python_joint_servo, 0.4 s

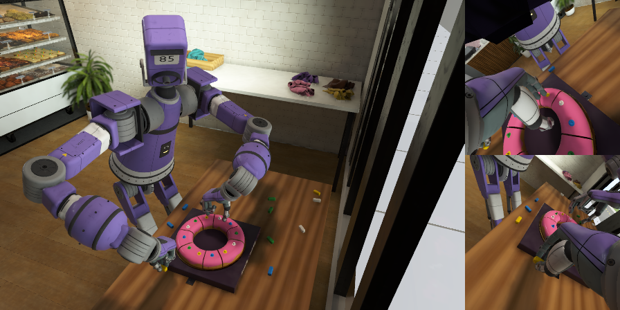R joints 109 76 -109 96 127 -70 -100, 372 -327 66, -1 1 -100, -26 97 1, 7, tips 15 36 124, 23 59 125, 5 58 125, -10 42 56. L joints 100 2 -88 72 113 -97 -105, 381 -80 106, 0 0 -100, 100 7 0, 49, tips 15 -14 124, 24 -78 125, 6 -78 125, -10 -40 66. Torso joints 460. Base. Camera 924 -733 855, -51 69 -51, 79 61 3
right.servo_j([1.897, 1.332, -1.896, 1.670, 2.214, -1.217, -1.743])
right.gripper.move(0.007)
right.move_thumb(0.015, 0.036, 0.124)
right.move_index(0.023, 0.059, 0.125)
right.move_middle(0.005, 0.058, 0.125)
right.move_ring(-0.010, 0.042, 0.056)
left.servo_j([1.746, 0.031, -1.539, 1.248, 1.980, -1.701, -1.828])
left.gripper.move(0.049)
left.move_thumb(0.015, -0.014, 0.124)
left.move_index(0.024, -0.078, 0.125)
left.move_middle(0.006, -0.078, 0.125)
left.move_ring(-0.010, -0.040, 0.066)
torso.move(0.460)
base.move(0.000, 0.000, 0.000)

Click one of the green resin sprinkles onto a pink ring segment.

right.servo_j([1.947, 1.255, -1.874, 1.746, 2.211, -1.107, -1.468])
right.gripper.move(0.000)
right.move_thumb(0.017, 0.063, 0.113)
right.move_index(0.021, 0.045, 0.119)
right.move_middle(0.005, 0.045, 0.118)
left.servo_j([1.752, 0.225, -1.545, 1.172, 1.960, -1.770, -2.030])
left.gripper.move(0.025)
left.move_thumb(0.015, -0.027, 0.124)
left.move_index(0.024, -0.067, 0.125)
left.move_middle(0.006, -0.067, 0.125)
left.move_ring(-0.010, -0.041, 0.065)
